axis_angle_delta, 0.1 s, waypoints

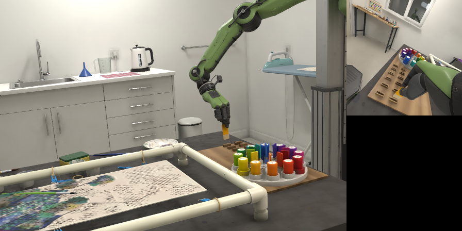R -14 -577 98, 5 15 -99, 99 16 7, 0, tips 15 40 124, 16 54 126, 7 44 70, -10 40 62. Base. Camera 1370 -1036 450, -96 18 -21, 20 98 -7

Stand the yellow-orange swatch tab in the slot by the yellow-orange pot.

position: 2.7 -1.6 5.0; rotation: 0.86 0.43 -0.27 13.0; thumb: 0.1 0.8 -0.2; index: 0.1 -0.8 -0.3; middle: 0.0 0.0 -0.4; ring: 0.0 0.1 -0.3
base: 0.0 0.0 0.0
